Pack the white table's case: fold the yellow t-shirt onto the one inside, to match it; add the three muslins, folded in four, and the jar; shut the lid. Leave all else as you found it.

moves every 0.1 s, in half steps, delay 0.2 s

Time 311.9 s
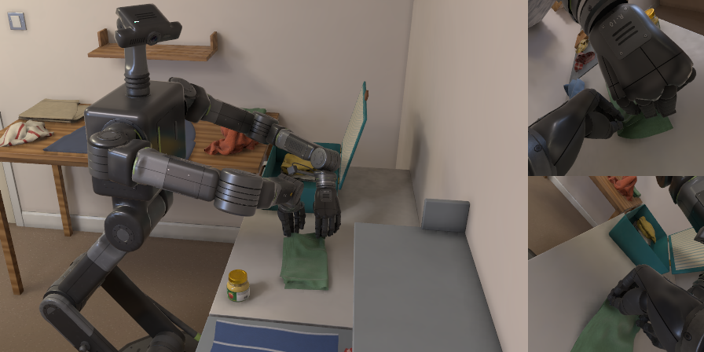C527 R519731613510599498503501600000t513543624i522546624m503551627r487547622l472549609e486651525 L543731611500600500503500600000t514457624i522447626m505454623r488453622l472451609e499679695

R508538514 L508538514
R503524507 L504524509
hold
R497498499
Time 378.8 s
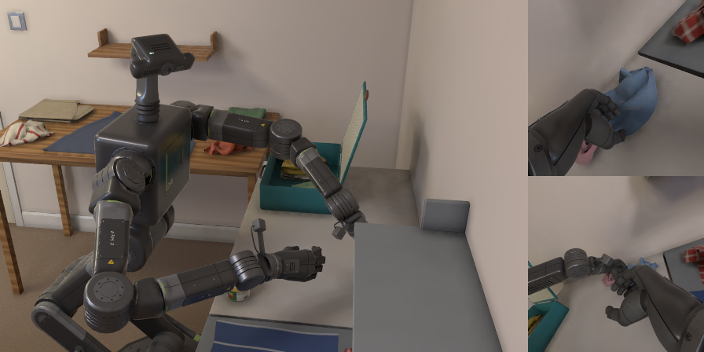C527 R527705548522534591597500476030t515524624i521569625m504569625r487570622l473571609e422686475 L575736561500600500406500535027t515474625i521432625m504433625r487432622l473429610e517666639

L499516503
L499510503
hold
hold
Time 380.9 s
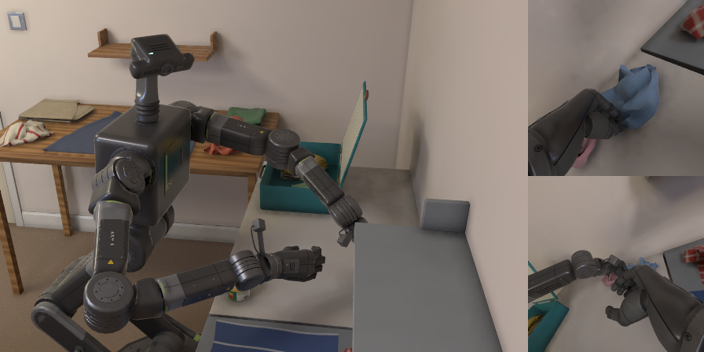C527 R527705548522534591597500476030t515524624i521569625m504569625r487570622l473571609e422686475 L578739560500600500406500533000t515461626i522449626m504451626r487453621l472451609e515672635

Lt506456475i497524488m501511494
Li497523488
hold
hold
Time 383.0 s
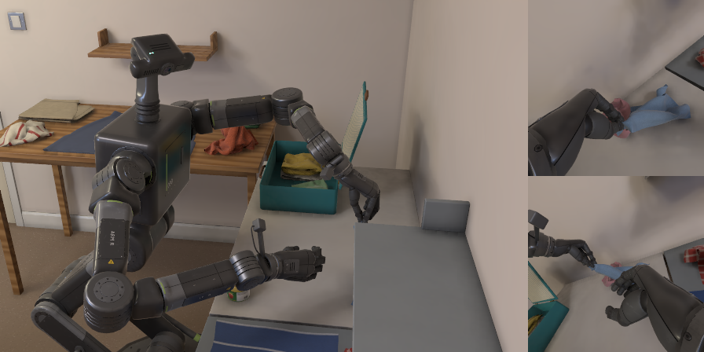C527 R527705548522534591597500476030t515524624i521569625m504569625r487570622l473571609e422686475 L567696577507600499403507522000t515460625i522449626m508450626r487453621l472451609e520647659

L467424552499488496500e487452542
L467426552500488494500
L470428549500488494500
L471436546500488496500
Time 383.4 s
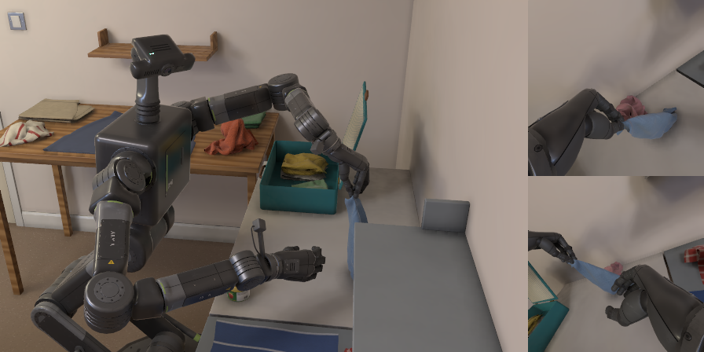C527 R527705548522534591597500476030t515524624i521569625m504569625r487570622l473571609e422686475 L561681586510599498402510514000t515460625i522449626m508450626r487453621l472451609e518639668

L474444543500490496500
L477448539500492496500
L478452537499492498500
L479454534499492498500
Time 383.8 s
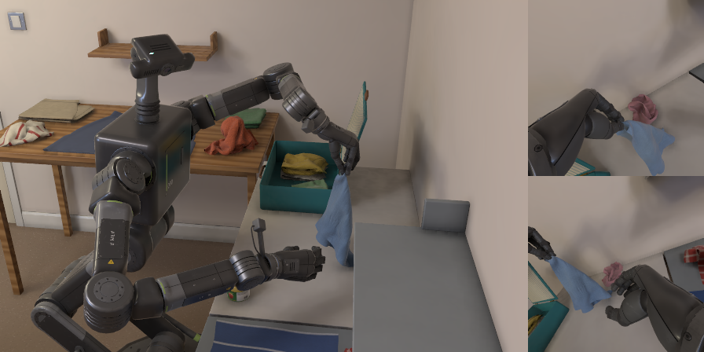C527 R527705548522534591597500476030t515524624i521569625m504569625r487570622l473571609e422686475 L556669595514599499401514507000t515460625i522449626m508450626r487453621l472451609e515632675

L481458533499494498500e485476521
L483462533501494497500
L484466530501494497500
L487470527501492497500
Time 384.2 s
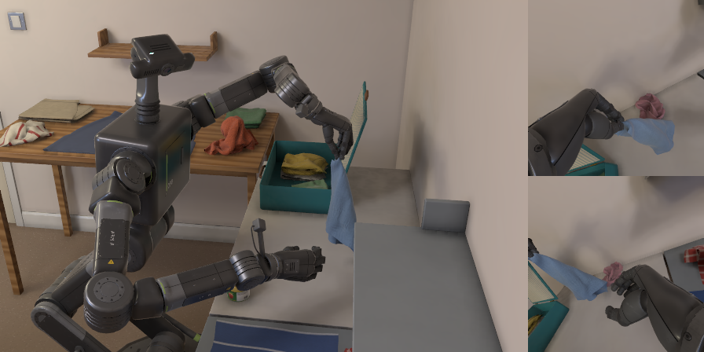C527 R527705548522534591597500476030t515524624i521569625m504569625r487570622l473571609e422686475 L553661601516599499401516502000t515460625i522449626m508450626r487453621l472451609e512628680

L492482518
hold
hold
hold
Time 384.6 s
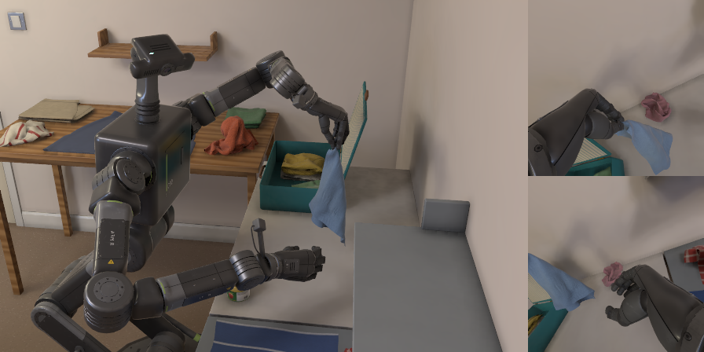C527 R527705548522534591597500476030t515524624i521569625m504569625r487570622l473571609e422686475 L551656605517599501401517498000t515460625i522449626m508451626r487453621l472451609e510625683

hold
hold
hold
hold
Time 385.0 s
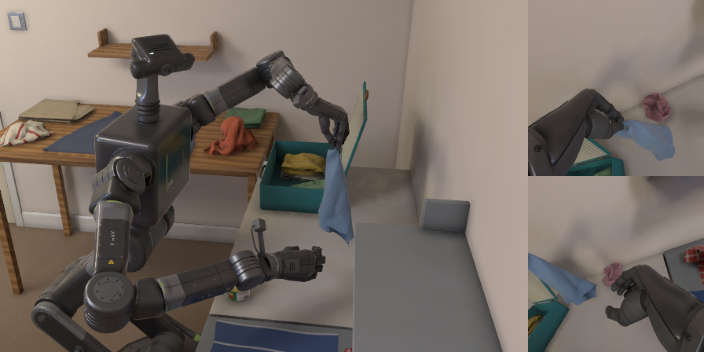C527 R527705548522534591597500476030t515524624i521569625m504569625r487570622l473571609e422686475 L551656605517599501401517498000t515460625i522449626m508451626r487453621l472451609e510625683

hold
hold
hold
hold
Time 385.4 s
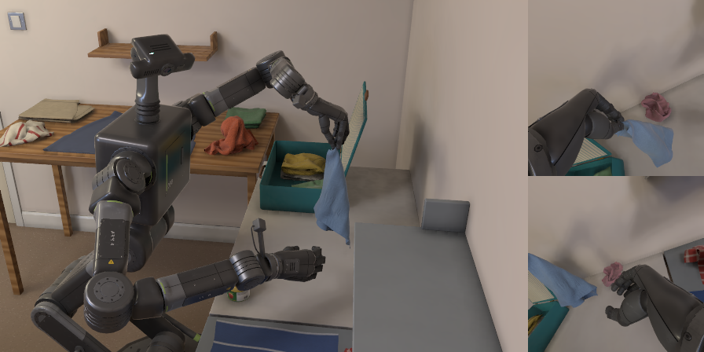C527 R527705548522534591597500476030t515524624i521569625m504569625r487570622l473571609e422686475 L551656605517599501401517498000t515460625i522449626m508451626r487453621l472451609e510625683

hold
hold
hold
hold
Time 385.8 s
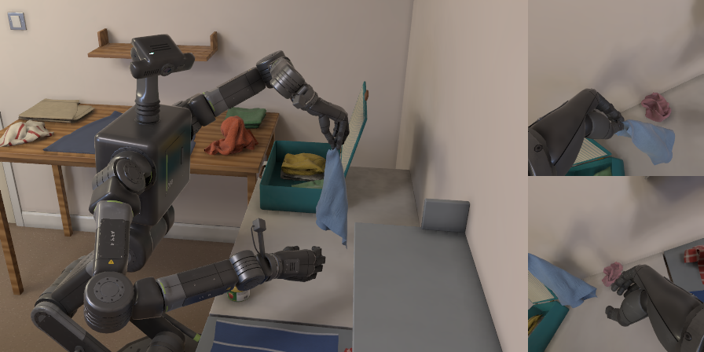C527 R527705548522534591597500476030t515524624i521569625m504569625r487570622l473571609e422686475 L551656605517599501401517498000t515460625i522449626m508451626r487453621l472451609e510625683

hold
hold
hold
hold
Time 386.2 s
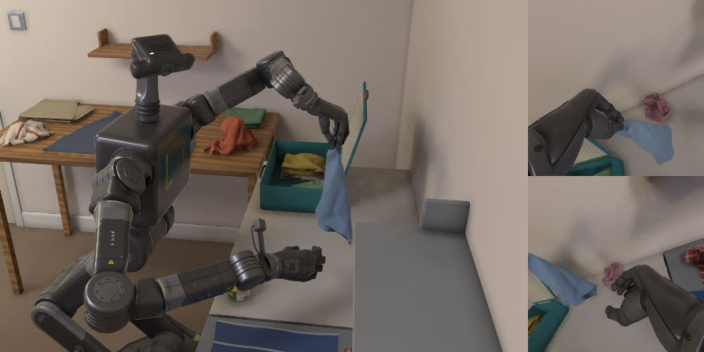C527 R527705548522534591597500476030t515524624i521569625m504569625r487570622l473571609e422686475 L551656605517599501401517498000t515460625i522449626m508451626r487453621l472451609e510625683

hold
hold
hold
hold
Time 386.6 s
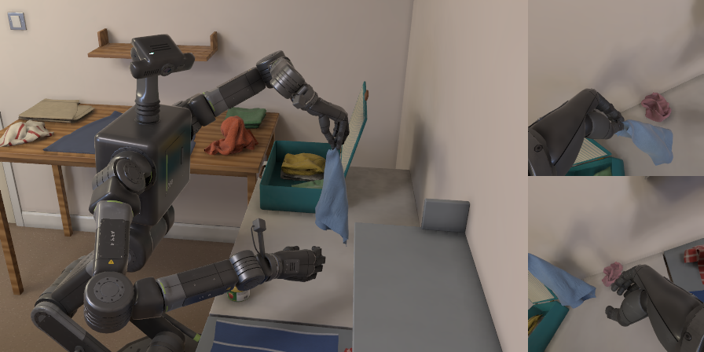C527 R527705548522534591597500476030t515524624i521569625m504569625r487570622l473571609e422686475 L551656605517599501401517498000t515460625i522449626m508451626r487453621l472451609e510625683

hold
hold
hold
hold
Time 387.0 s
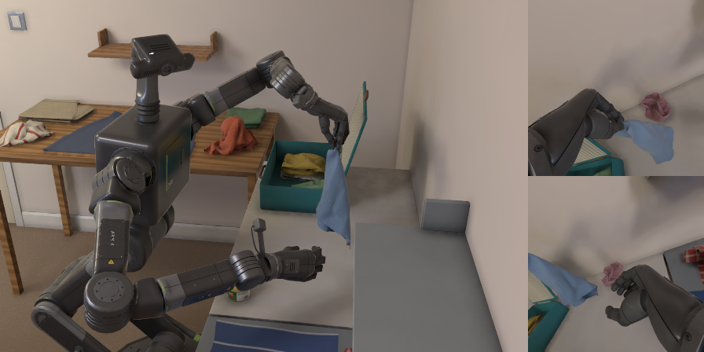C527 R527705548522534591597500476030t515524624i521569625m504569625r487570622l473571609e422686475 L551656605517599501401517498000t515460625i522449626m508451626r487453621l472451609e510625683

hold
hold
hold
hold
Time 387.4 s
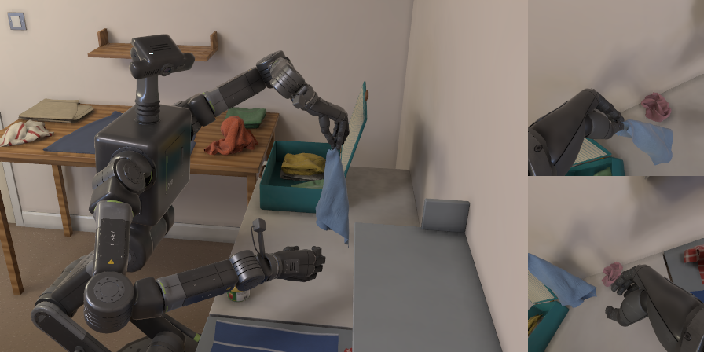C527 R527705548522534591597500476030t515524624i521569625m504569625r487570622l473571609e422686475 L551656605517599501401517498000t515460625i522449626m508451626r487453621l472451609e510625683

hold
hold
hold
hold
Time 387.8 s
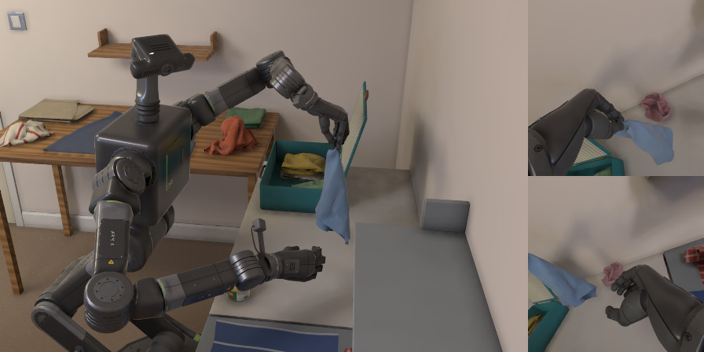C527 R527705548522534591597500476030t515524624i521569625m504569625r487570622l473571609e422686475 L551656605517599501401517498000t515460625i522449626m508451626r487453621l472451609e510625683

R503498503501496502500 L491496504500514500500
R510498504501490504500 L484496504501528502500
R515498509501488504500 L483496507499536503500
R513498512503486503500 L485496506500536504500
R513498512503486503500 L483496505500536504500
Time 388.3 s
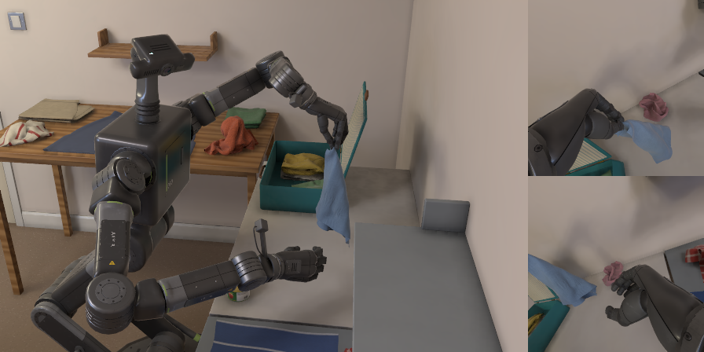C527 R528706548520534592598501479030t515524624i521569625m504569625r487570622l473571609e424688476 L550656605517599500402517507000t515460625i522449626m508450626r487453621l472451609e510626686

R515498509503486503500 L482496503501536502500e489508532
R515496509501488504500 L482496503501536502500e490510530
R513496512501488504500 L482494503501536502500
R514498514501486504500 L483496505501536504500
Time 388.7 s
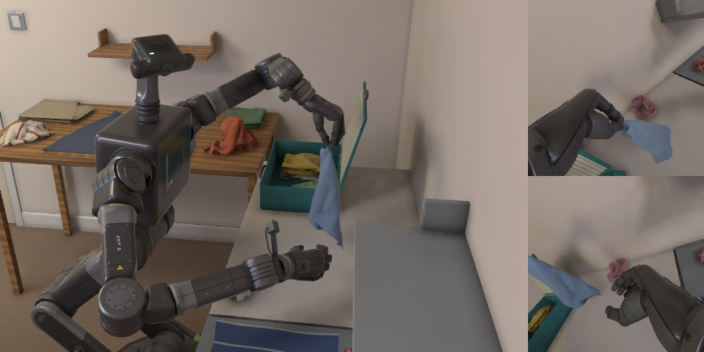C527 R530706550510532594599504488030t515524624i521569625m504569625r487570622l473571609e429693479 L547656605514599496406514531000t515460625i522449626m508450626r487453621l472451609e508629692

R516498513503486503500 L484496502501538504500
R516498513503488503500 L484496502500536504500
R514498514503488503500 L484494502499536503500
R513498516501486504500 L482496503501536502500
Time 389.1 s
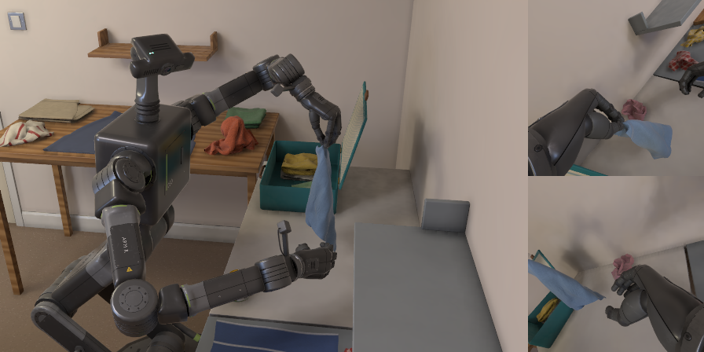C527 R533705552500531595600506497030t515524624i521569625m504569625r487570622l473571609e435696482 L543655606511599494416512553000t515459625i522450626m508450626r487453621l472451609e507632697

R515498516501486504500 L481496501501536502500
R516498517501486504500 L481496501503536501500
R516498519501488504500 L483496500503536501500
R517498521501488504500 L483494500503538501500
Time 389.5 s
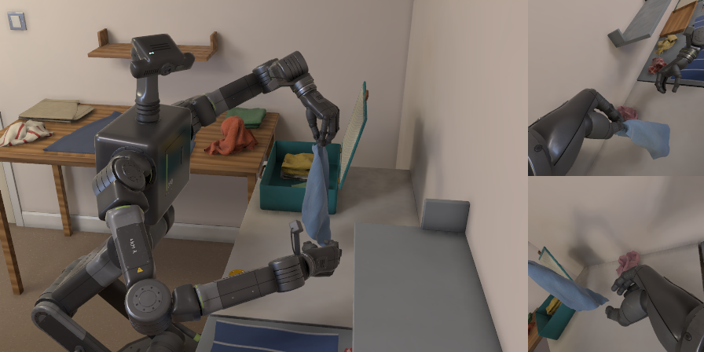C527 R536705555491529595599509507030t515524624i521569625m504569625r487570622l473571609e441698486 L540655606507599493431510572000t515459625i522450626m508449626r487453621l472451609e507636700

R517498521502486506500 L480496499501538502500e502506499
R517498521502486506500 L480496499501536502500
R518498523501486504500 L480494499503536501500
R517500526501488504500 L482496499503536501500
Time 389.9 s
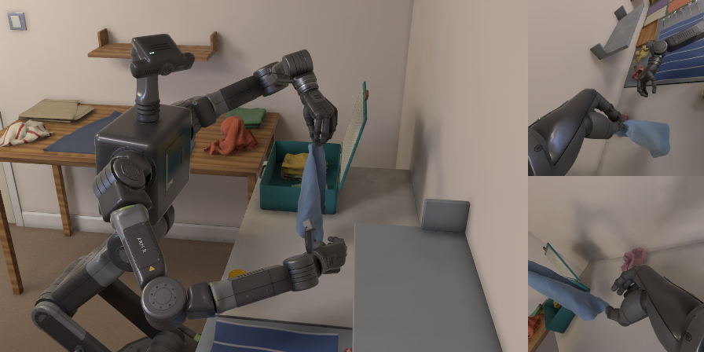C527 R539706559482527594598512516030t515524624i521569625m504569625r487570622l473571609e449699490 L537654605505600493452509587000t514459625i522450626m508449626r487453621l472451609e507638701

R517498526501488504500 L482496499503536501500
R517498526501488504500 L482496499503536501500
R515498526501486504500 L482496499503536501500
R513498527502486506500 L482498499503538501500
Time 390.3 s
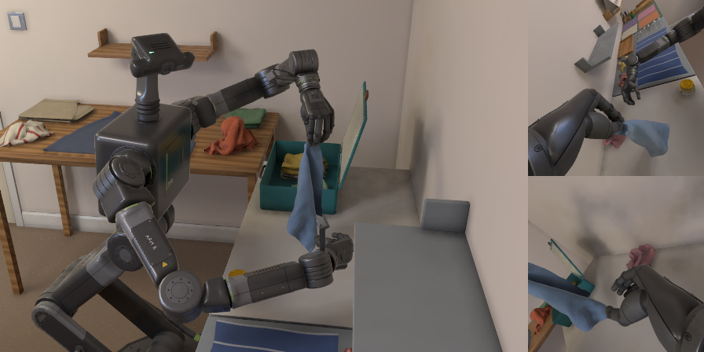C527 R543706563472525593596514525030t515524624i521569625m504569625r487570622l473571609e457699495 L534654605502600493474507596000t514459625i522450625m508449626r487453621l472451609e508640700

R513498527502486506500e539490527 L483498500503538501500
R512498530501488504500e538488525 L485498500502536499500
R512496530499488503500 L485496500502536499500
R513494532500488504500 L485496500502536499500
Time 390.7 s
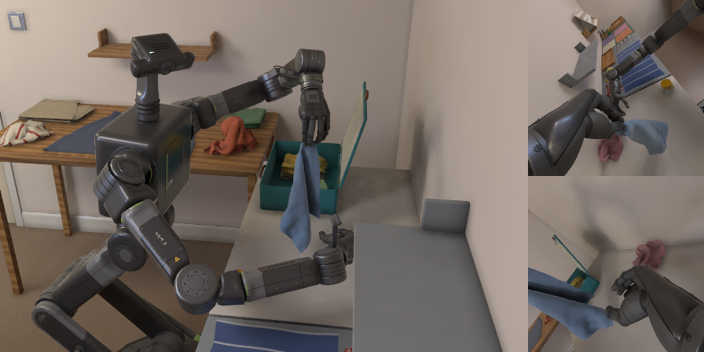C527 R546706568463523590592517534030t515524624i521569625m504569625r487570622l473571609e464698501 L531654605500600495499505600000t514459625i522451625m508448626r487453621l472451609e511642696

R511494532500488504500 L485498500502536499500e509498479
R512496534500488504500 L485500500502536499500e510500477
R512494534500486504500 L485498500502536499500e511502474
R512492536500486504500 L484498498502536499500e512506471
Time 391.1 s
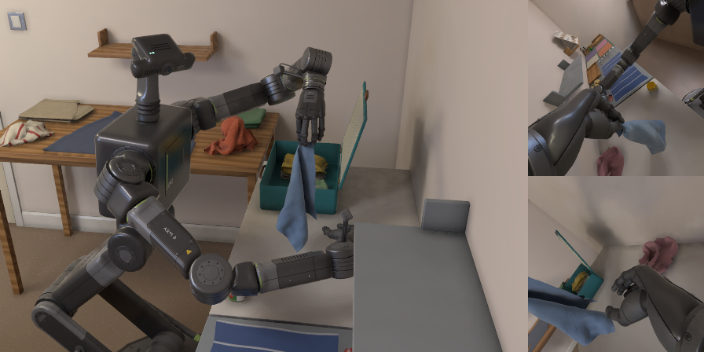C527 R548705574455521587589520542030t515524624i521569625m504569625r487570622l473571609e472695507 L528654605499600496524504597000t513458624i522452625m509447627r487453621l472451609e513643692

R511492537500488504500 L487498499504536499500e511502470
R511492537500488504500 L485498500504536499500e510498470
R509494537500488504500 L485498500504536499500
R509490539500488504500 L485496500502536499500
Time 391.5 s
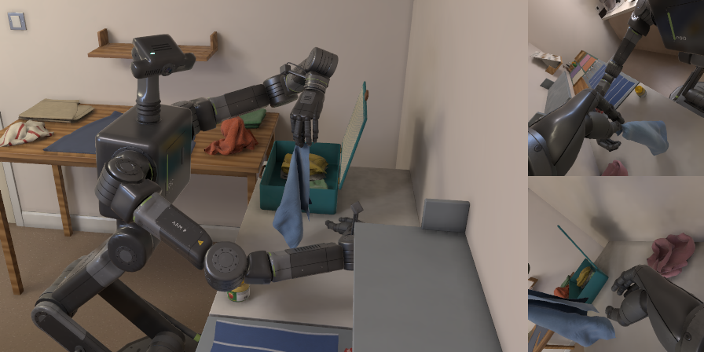C527 R550704581447520582584522549030t515524624i521569625m504569625r487570622l473571609e479692515 L526654605499600498546502589000t512457624i521452625m509446627r487453621l472451609e515643687

R509494539500488504500 L487498501502534499500
R506494526 L492498501502522499500
R500496511500496500500
hold
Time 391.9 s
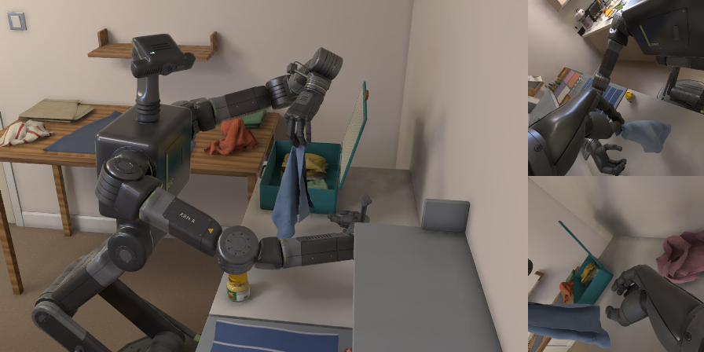C527 R552703588439518577579525556030t515524624i521569625m504569625r487570622l473571609e485688526 L523654605500600499566501575000t512457624i521453625m509446627r487453621l472451609e516643682

L497498497500500500500
L497498499
hold
hold
